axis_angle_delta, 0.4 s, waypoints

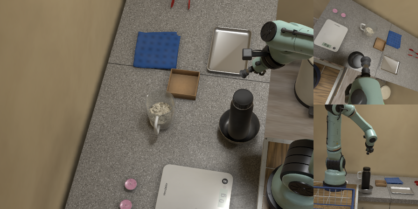R 453 -292 331, 63 5 -78, 51 -78 36, 40. Camera 455 536 1522, 15 -50 -85, -98 -19 -6

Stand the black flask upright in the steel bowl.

done
